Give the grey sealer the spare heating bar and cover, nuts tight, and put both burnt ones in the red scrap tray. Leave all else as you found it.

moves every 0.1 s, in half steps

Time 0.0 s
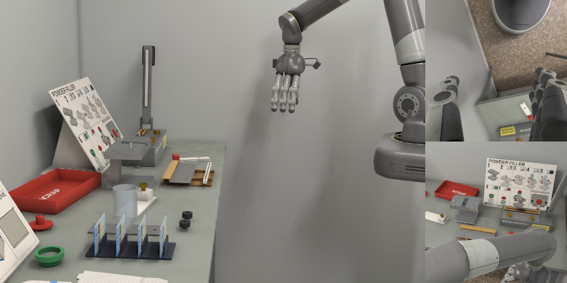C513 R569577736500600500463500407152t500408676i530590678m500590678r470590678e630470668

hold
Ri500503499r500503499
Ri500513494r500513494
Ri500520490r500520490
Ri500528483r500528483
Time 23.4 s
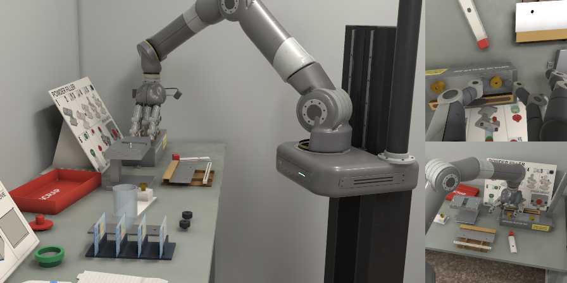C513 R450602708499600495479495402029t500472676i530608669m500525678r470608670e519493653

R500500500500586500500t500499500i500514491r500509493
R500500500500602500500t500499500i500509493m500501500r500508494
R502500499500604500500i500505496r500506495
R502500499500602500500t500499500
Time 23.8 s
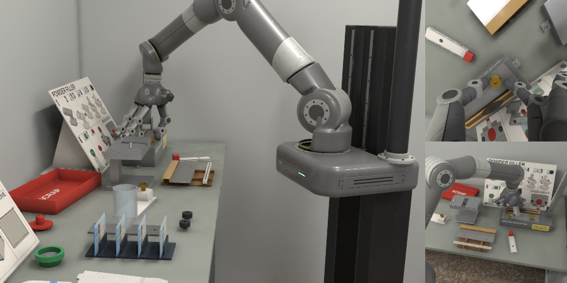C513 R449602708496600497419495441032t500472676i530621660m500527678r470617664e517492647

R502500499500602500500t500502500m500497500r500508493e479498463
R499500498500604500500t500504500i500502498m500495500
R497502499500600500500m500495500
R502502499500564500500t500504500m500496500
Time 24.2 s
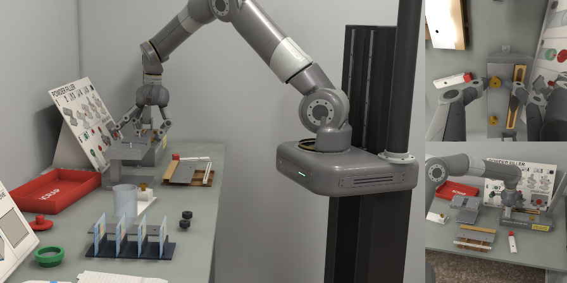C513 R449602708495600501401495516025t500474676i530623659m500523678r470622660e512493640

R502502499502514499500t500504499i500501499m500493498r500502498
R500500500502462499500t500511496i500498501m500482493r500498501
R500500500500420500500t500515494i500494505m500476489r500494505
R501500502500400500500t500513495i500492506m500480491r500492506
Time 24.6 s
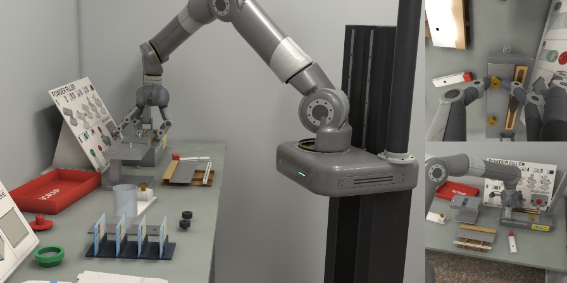C513 R449603708495600500400495494019t500477675i530617664m500519677r470617664e514492642

R501498502500396500500t500514495i500494505m500481492r500494505
R501498502500398500500t500513496i500496503m500481493r500496503
R499498503500398500500i500498501r500498501
R498498501500396500500i500498501
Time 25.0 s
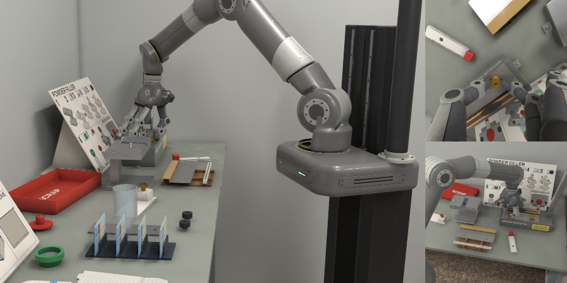C513 R450602708497600497434495425018t500477675i530610669m500519677r470610669e518492649

R498500501500396500500t500511496m500482493r500499501
R498498501500416500500t500507498m500489496
R498498501500466500500t500501500i500501500m500498500
R498496501500518500500t500499500m500501500
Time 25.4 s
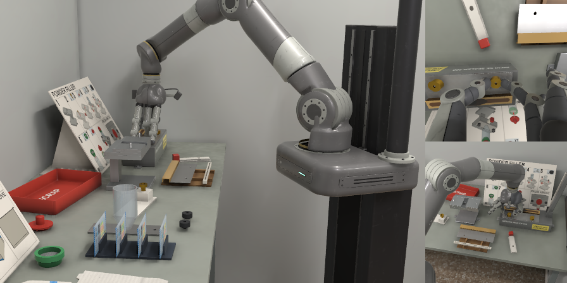C513 R450602708499600495485495401020t500477675i530609670m500520678r470609670e520493653

R500496500500564500500t500497500m500502500
R500498500500594500500t500496499m500503499e486498471
R500500500500604500500
R501500497500604500500t500498500r500501500
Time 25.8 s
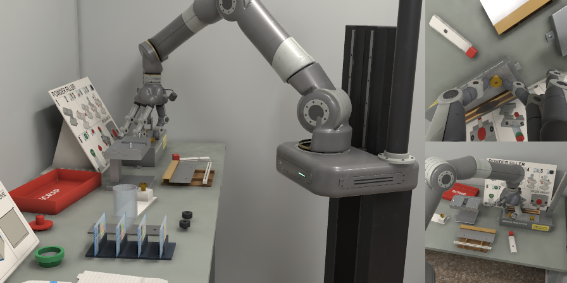C513 R449602708496600497430495429027t500473675i530609669m500523677r470608670e517493648

R502500499500604500500i500506495m500503500r500507495
R502500499500602500500t500502501i500516487m500498501r500516487
R499502498500602500500t500503501i500515488m500497501
R499502498500596500500t500504501
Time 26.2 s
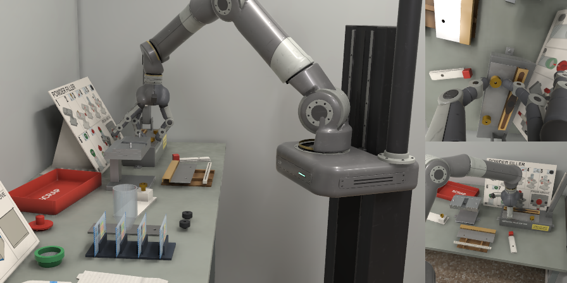C513 R450602708495600500400495501026t500474676i530622660m500523678r470620662e514492641

R500502500500556500500t500502500i500503498m500496499
R500502500500504500500t500509497i500498502m500486495r500501499
R500502500500452500500t500512496i500492506m500482493r500495504
R500500500500414500500t500509497i500493506m500488496r500491507
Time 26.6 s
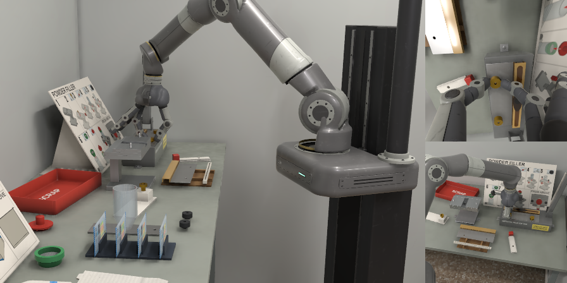C513 R449602708495600501401495509019t500476675i530622660m500519677r470619662e513493641

R500500500500398500500t500509497i500492506m500488496r500492506
R500500500500396500500i500492506r500495504
R501500502500398500500t500508497i500492506m500489496r500498501e511502526
R501500502500398500500i500492505
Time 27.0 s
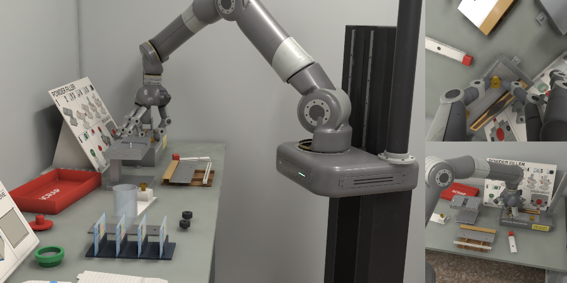C513 R450602708496600497417495444019t500477675i530613666m500519677r470609670e517493647

R500500500500398500500t500507498i500492505r500499500
R498500501500398500500i500493504r500496503
R498498501500424500500t500504499i500499501m500494498r500498501
R498496501500474500500t500500499i500504497m500499500r500501500
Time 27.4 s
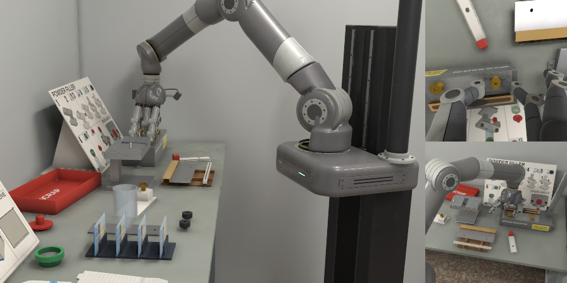C513 R450602708499600495484495401020t500477675i530604672m500520677r470607671e519494653

R500496500500528500500t500498500i500505497m500501500r500502498
R500498500500574500500t500497500m500502500r500502498
R500498500500598500500t500496500m500503499r500502498
R502500499500602500500r500502499
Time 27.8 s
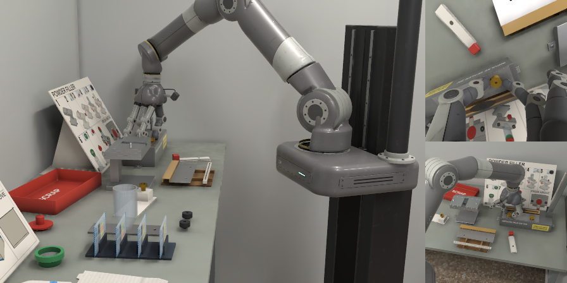C513 R449602708497600496442495419026t500474675i530609669m500523678r470602674e518493650

R502500499500602500500i500501499m500503500r500502499
R500500500500604500500i500508494r500513491
R501500497500604500500t500504501i500515488m500497501r500522483
R501502497500602500500
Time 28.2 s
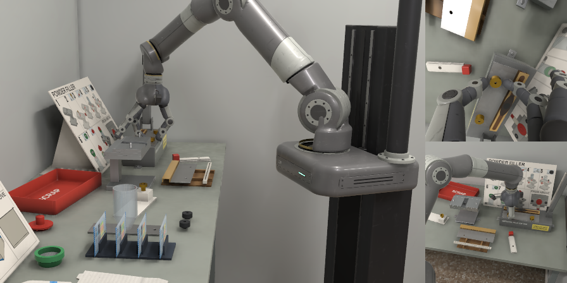C513 R450602708495600499401495485029t500473675i530616664m500525678r470610669e515492643

R500500500500590500500e478506464
R500502500t500504499i500503498m500494498r500507494
R499502498500494500500t500510497i500496504m500485495r500501499
R500502500500444500500t500502499i500501500m500499500r500504496
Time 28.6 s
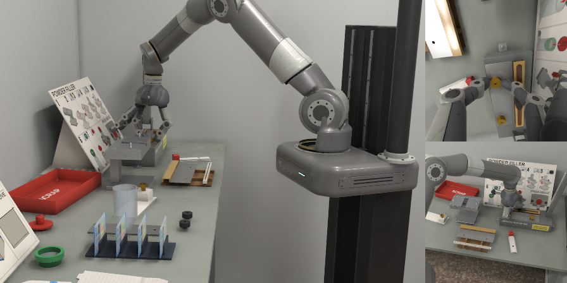C513 R450602708495600501402495521020t500476676i530624658m500520677r470621660e512493639

R500500500500410500500t500502500m500501501
R500500500500398500500
R499500503500396500500
R499500503500396500500
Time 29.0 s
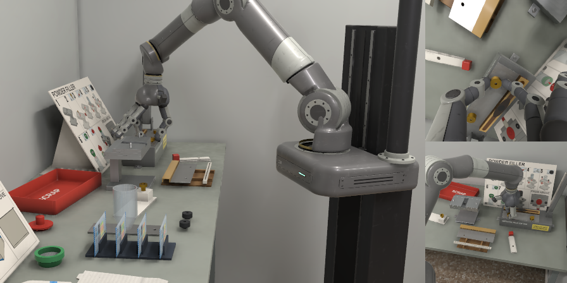C513 R450602708496600497414495449022t500476676i530624658m500521679r470621661e516492646

R498500501500396500500t500503499
R498500501500398500500
R498500501500400500500t500501499m500500499
R500500500500434500500t500496499m500506499
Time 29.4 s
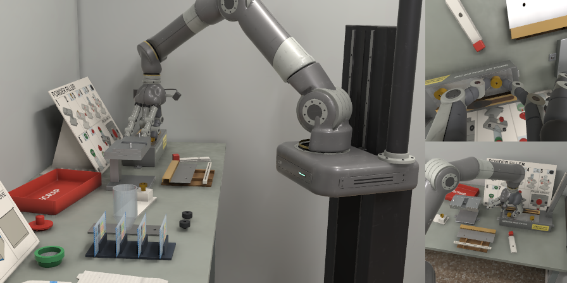C513 R450602708499600495476495403023t500476676i530624658m500522679r470621661e519493653

R500498500500484500500t500494499m500507499
R499496498500508500500
Rt500497500m500501500
hold
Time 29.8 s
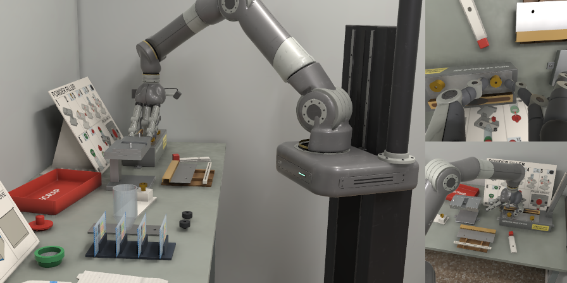C513 R449602708499600495482495402034t500471675i530624658m500528678r470621661e519493653

hold
R502500499500544500500
R502500499500588500500
R500498500500602500500
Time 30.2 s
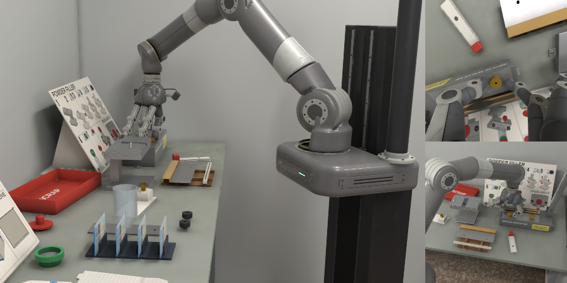C513 R449602708498600496450495413033t500471675i530624658m500527678r470621661e519493651

R502500499500604500500
R502500499500604500500e483496466
R500500500500602500500i500501499m500499500r500504496
R499500498500602500500t500504500m500496500
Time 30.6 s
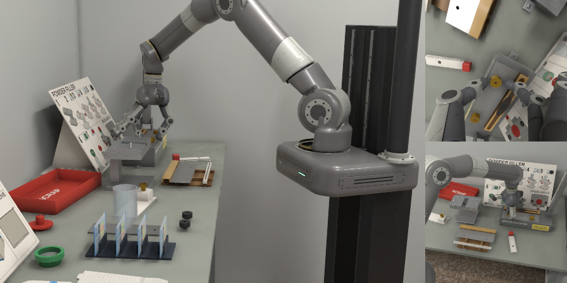C513 R450602708495600498406495466033t500471675i530624658m500527678r470621661e515492644

R502502499500602500500
R502502499501568502500m500496500
R500502500500518500500t500504500m500496500
R500500500500468500500t500503499i500501499m500494498r500504496
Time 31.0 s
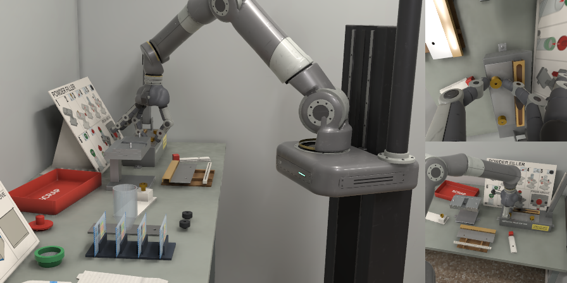C513 R450602708495600501403495524024t500475675i530623659m500522678r470620661e513493640

R500500500500424500500t500514496i500498501m500479492r500501499
R501500502500402500500t500522491i500494505m500468485r500497502
R501500502500396500500t500523490i500492506m500466483r500494504
R499498503500396500500t500519492i500493505m500471486r500494504
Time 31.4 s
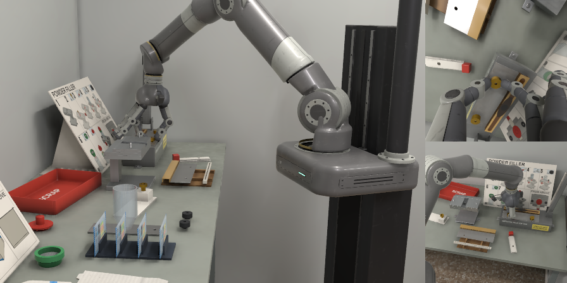C513 R450602708495600498406495467018t500478675i530616664m500519677r470615665e516492646

R498498501500398500500t500517493i500495503m500473488r500497502
R498500501500398500500t500515494i500499501m500476489e509506522
R498500501500396500500t500514494m500477490r500502499
R498498501500412500500t500509497i500502499m500484494r500502499
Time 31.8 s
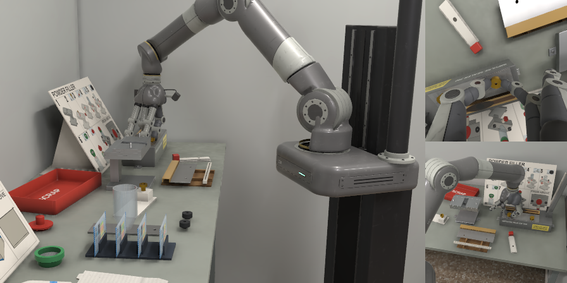C513 R450602708499600495467495406019t500478675i530606671m500519677r470606672e519493652

R498496501t500502499m500496499r500501499
R500496500500512500500t500499500i500499501m500501500
R500496500500562500500t500498500m500502500
R500498500500592500500t500497500m500503500r500497502
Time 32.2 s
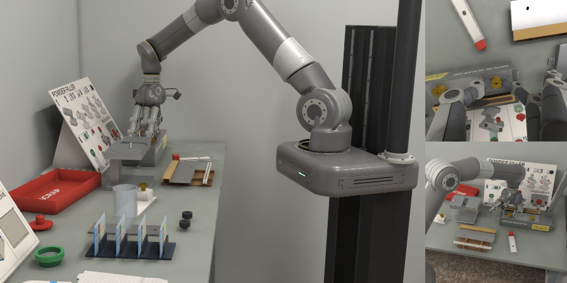C513 R450602708499600495473495404022t500476675i530607671m500522677r470606671e519493652

R500500500500602500500
R501500497500604500500t500498500i500503498m500502500r500498501
R501500497500604500500i500506496r500506496
R500500500500602500500t500501501i500520484m500498501r500521484
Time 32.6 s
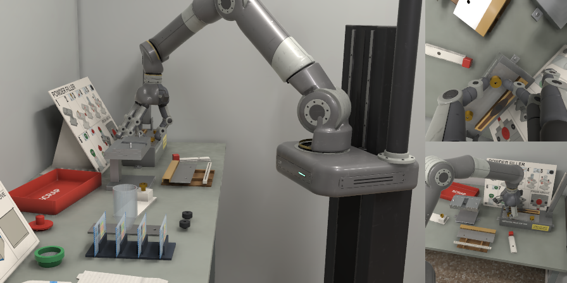C513 R450602708496600497413495451027t500474675i530605672m500524677r470604673e516492646

R500500500500602500500t500503501m500496501
R500502500502600499500e476504461
R501502497502560499500t500504499i500508493m500493498r500504497
R499502498500508500500t500509497i500502498m500486494r500494504
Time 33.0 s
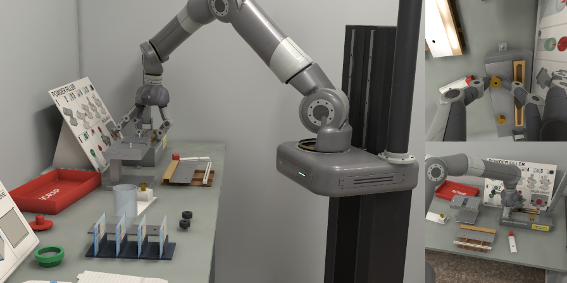C513 R449602708495600501403495525022t500475676i530619662m500520678r470624657e512493639

R501502502500458500500t500507497i500497503m500489495r500493506
R501500502500418500500t500509497i500494505m500488496r500490508
R501498502500400500500t500510497i500494504m500486495r500494504
R501500502500396500500t500512496i500494504m500483494r500495503
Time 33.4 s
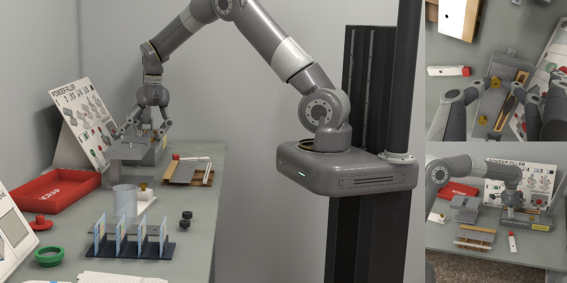C513 R450602708495600499404495473019t500477675i530613667m500519677r470610669e515492644

R500500500500396500500i500495503r500498501
R500498500500396500500t500510497i500494504m500484494
R498500501500398500500t500509497i500493504m500485495
R498500501500398500500m500486495
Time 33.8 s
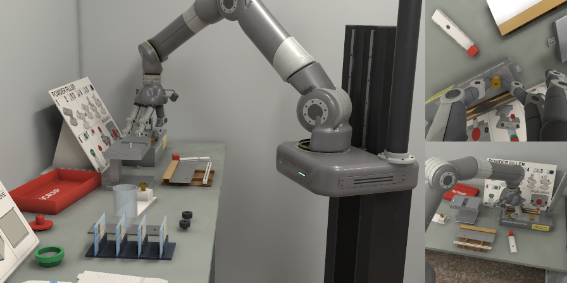C513 R450602708498600496453495412019t500477675i530605672m500519677r470603673e519493651

R500498500500422500500t500505499i500499500m500492498r500503498
R501498502500470500500t500501500i500504498m500499500r500501500
R500496500500522500500t500499500m500501500
R500498500500568500500t500497499m500502499
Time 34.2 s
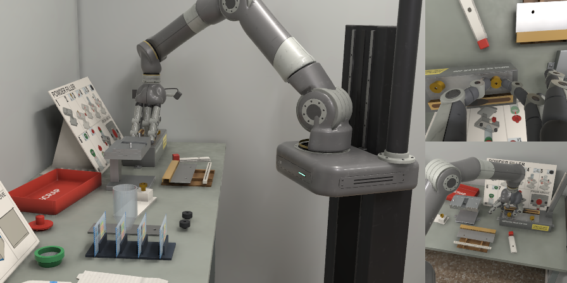C513 R450602708499600495477495403022t500476676i530607671m500521678r470603673e520493653

R500498500500596500500t500496499m500503499e486496471
R500500500500604500500t500496500
R501500497500602500500t500498500i500502498m500503500r500502499
R502500499500602500500t500498500i500508494r500510493
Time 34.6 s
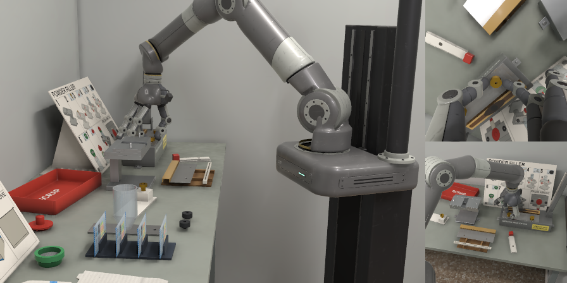C513 R450602708496600497416495446028t500473675i530607671m500524677r470605672e517492647

R502498499500604500500t500503501i500517486m500497501r500520484
R499500498500604500500
R499502498500594500500i500510492m500496500
R500504500500550500500t500503499i500504497m500495498
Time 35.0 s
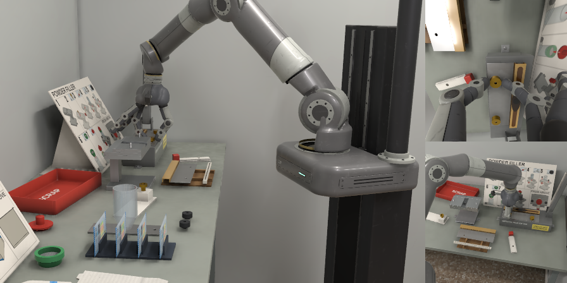C513 R450602708495600501402495520024t500475676i530623658m500522678r470618663e513492640

R500502500500498500500t500510497i500497503m500485495r500504497
R500500500500448500500t500514495i500493506m500480492r500499501
R501500502500412500500t500515495i500493506m500479492r500494504
R501500502500398500500t500513496i500492506m500481493r500491507
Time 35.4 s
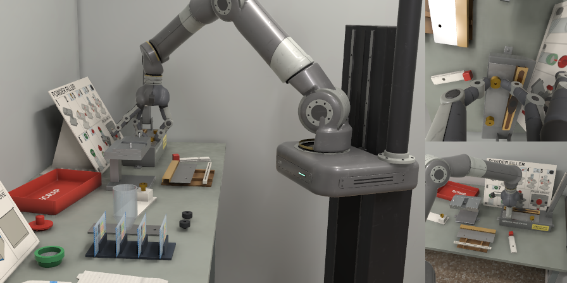C513 R450602708495600499401495489018t500477675i530619662m500519677r470617663e515492643

R501500502500396500500t500510496i500492506m500484494r500492506
R500500500500396500500t500508497i500492506m500486495r500492505
R500500500500398500500t500507498i500492505m500488496r500496503e510506524
R498500501500398500500t500506498i500492505m500489496r500497502
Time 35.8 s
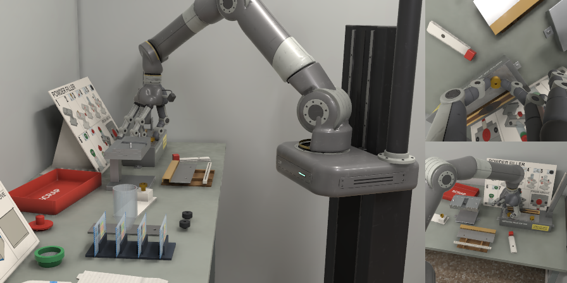C513 R450602708497600496439495421019t500477675i530610669m500519677r470608670e518493650

R498500501500398500500i500492505m500490497r500496502
R501500502500430500500t500503499i500499501m500495499r500498501
R501498502500480500500t500500499i500505497m500500501r500502499
R500496500500506500500t500498500m500501500
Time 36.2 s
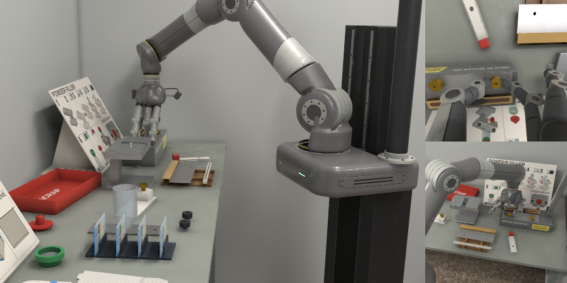C513 R450602708499600495484495401021t500476675i530606671m500520678r470607671e520494653

Rt500497500m500502499r500501499
Rt500496500m500503499
R500500500m500503499
Ri500502499m500503500r500503498
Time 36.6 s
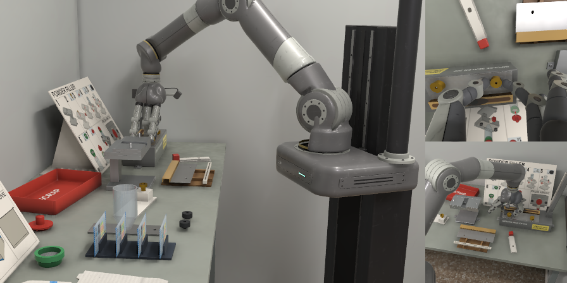C513 R450602708499600495482495402026t500473675i530609669m500523677r470607671e520494653

R500500500500528500500i500508494m500503500r500510493
R500500500500570500500i500511492m500502501r500513491
R499500498500596500500t500499501i500511492m500502501r500512491
R502500499500602500500i500507494r500508493
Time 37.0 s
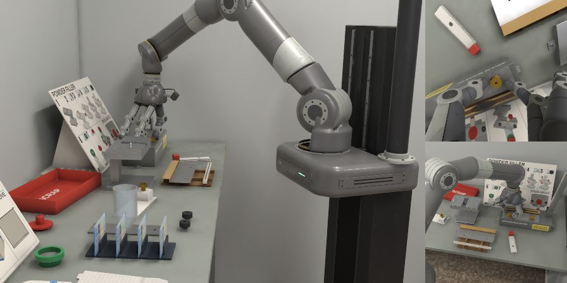C513 R449602708498600496449495414031t500472675i530619662m500526678r470618663e518493650

R502500499500602500500t500499500i500504497r500505496
R500498500500602500500i500503497r500503497
R499500498500604500500t500506500m500495500e479498463
R501502497500604500500t500505500
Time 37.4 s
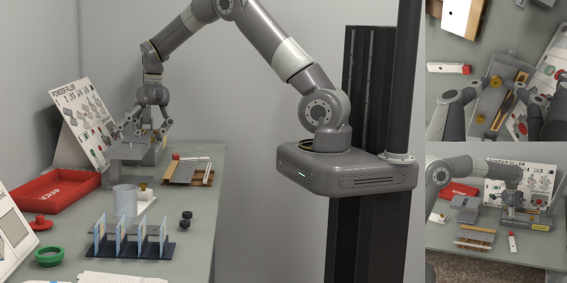C513 R450602708495600499401495487031t500472676i530624658m500526678r470622660e515492643

R499502498500586500500t500505500m500495500
Rt500504499i500499501m500492498r500503498
R500502500500488500500t500511496i500493506m500482493r500499500
R500502500500440500500t500502500i500500501m500500501r500499501
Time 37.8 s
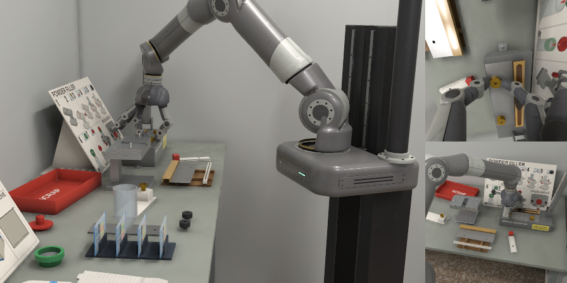C513 R450602708495600501402495519020t500476675i530623659m500519677r470622659e513493640

R500500500500408500500i500502498m500502501r500503497
R500500500501396502500m500499500r500503497
R499500503501396502500t500504499i500499501m500492497r500499500
R499500503500398500500t500506498i500493506m500489496r500496503
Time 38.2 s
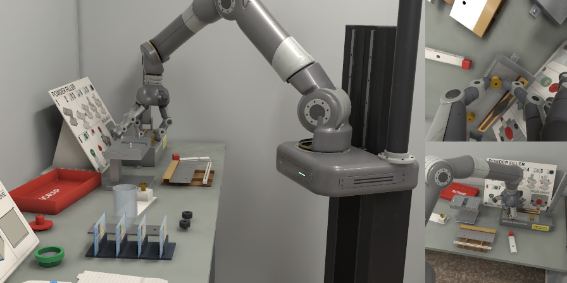C513 R450602708495600497415495447022t500476676i530624657m500521678r470620661e517492647

R498500501500398500500t500504498m500493497r500495504
R498500501500396500500t500504499i500492506m500494498r500497502
R498498501500400500500t500503499i500494504m500495499r500501499
R500498500500440500500t500501500i500499500m500498500r500503498
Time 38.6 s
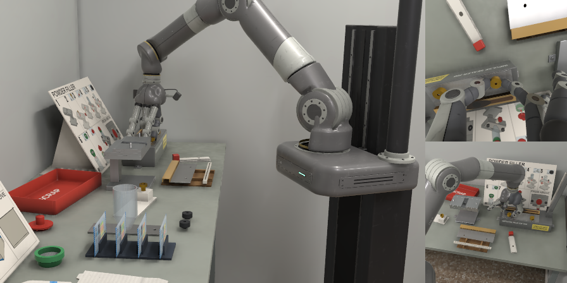C513 R450602708498600495469495405021t500476676i530616664m500520678r470611668e520493654

R500496500500492500500t500499500i500505497m500500499
R500496500500544500500t500498500m500501500
R500498500500582500500t500497500m500503500
R500500500500600500500t500496500m500504500e485496470
